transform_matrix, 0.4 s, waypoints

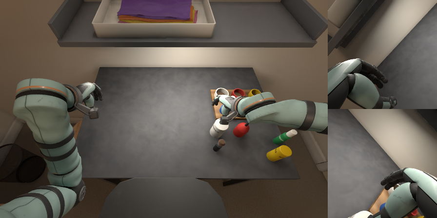R 422 -211 119, -1 6 -100, 99 14 0, 70, tips 13 -2 104, 18 81 105, 3 80 105. L 396 214 220, 7 0 -100, -100 1 -7, 29, tips 13 -19 104, 18 -60 105, 3 -60 105. Base. Head 0 52. Camera 126 -1 624, 52 0 -85, 0 -100 0
right matrix: -0.137 0.991 -0.012 0.422 0.989 0.137 0.063 -0.211 0.064 -0.003 -0.998 0.119; gripper: 0.070; thumb: 0.013 -0.002 0.104; index: 0.018 0.081 0.105; middle: 0.003 0.080 0.105
left matrix: -0.010 -0.998 0.067 0.396 -1.000 0.010 -0.004 0.214 0.003 -0.067 -0.998 0.220; gripper: 0.029; thumb: 0.013 -0.019 0.104; index: 0.018 -0.060 0.105; middle: 0.003 -0.060 0.105
base: 0.000 0.000 0.000
head: 0.000 0.902

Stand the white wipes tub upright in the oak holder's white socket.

right matrix: -0.284 0.957 -0.061 0.387 0.938 0.290 0.190 -0.231 0.200 -0.003 -0.980 0.112; index: 0.018 0.080 0.105; middle: 0.003 0.081 0.105
left matrix: -0.010 -0.998 0.067 0.395 -1.000 0.009 -0.003 0.213 0.002 -0.067 -0.998 0.220
